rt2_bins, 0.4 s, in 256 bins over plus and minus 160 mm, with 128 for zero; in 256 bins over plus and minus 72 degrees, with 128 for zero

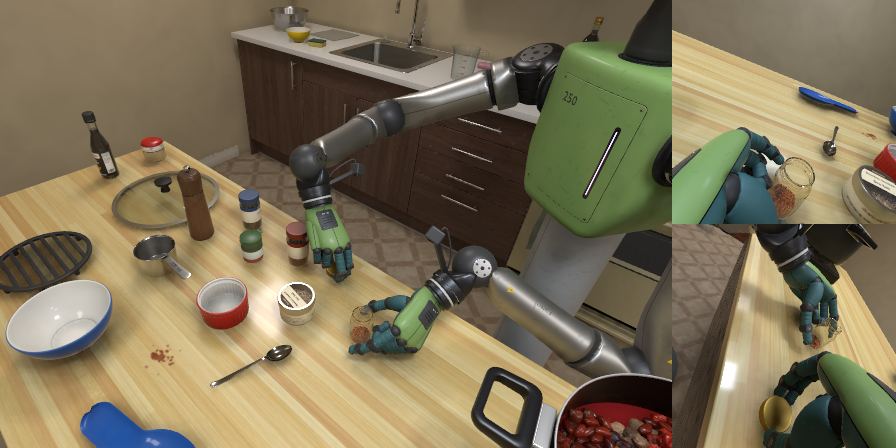R 545 -46 15, -1 1 -100, -19 98 1, 33, tips 15 21 124, 24 70 125, 7 69 125, -10 43 56, -22 42 51. L 540 123 26, 73 -39 -56, -47 -88 1, 47, tips 14 -4 124, 15 -89 126, 6 -44 74, -10 -40 66, -22 -39 60. Camera 694 518 581, -20 -76 -61, -97 23 2

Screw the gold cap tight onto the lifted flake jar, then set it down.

0 128 128 128 128 128 128 205 128 128 128 128 128 128 128 128 128 128 128 128 128 128 128 129 130 128 128 128 128 130 128 128 128 128 128 128 128 128 128 128 128 128 128 128 128
